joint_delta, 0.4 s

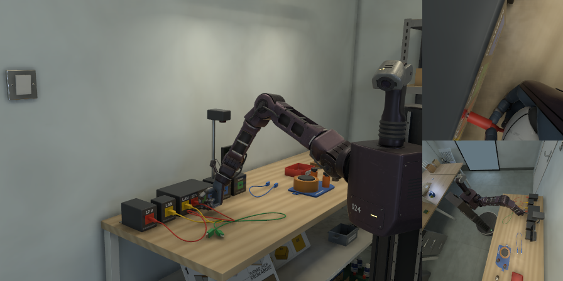R joints -23 123 -54 93 -125 -25 55, 345 -578 38, 92 1 -39, -38 -7 -92, 0, tips 13 31 90, 16 48 92, 5 37 60, -8 34 54, -18 33 48. Torso joints 571. Base. Camera 932 765 574, -42 -89 -20, -90 43 1

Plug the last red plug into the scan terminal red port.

R485499508482495490511500t503510494i502489494m500500495r500500497l500500497 B500500500
